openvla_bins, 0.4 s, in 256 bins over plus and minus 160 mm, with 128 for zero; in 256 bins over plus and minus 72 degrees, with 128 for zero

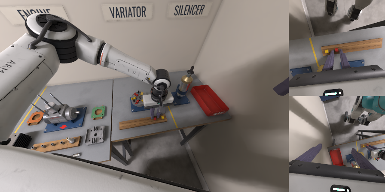R 400 -7 221, 0 65 76, -98 -15 13, 128. L 59 111 538, 0 65 76, -98 14 -12, 23. Base. Head 11 49. Camera 1337, 0 -65 -76

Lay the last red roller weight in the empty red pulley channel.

128 128 128 128 128 128 255 128 128 129 128 128 128 14 128 128 128 128 128
